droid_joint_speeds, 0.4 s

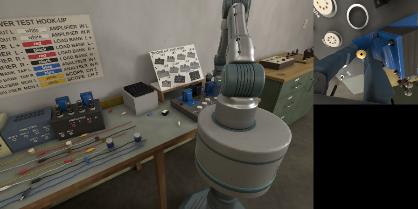R joints 60 46 104 0 26 84, 310 -486 57, 3 -5 -100, 59 -81 6, 22. Torso joints 253. Base. Camera -122 610 589, 61 -62 -49, -74 -67 -7

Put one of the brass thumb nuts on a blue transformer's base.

[-0.02, 0.01, -0.03, -0.31, 0.08, 2.36, 1.00, 0.000, 0.000, 0.000, 0.000]
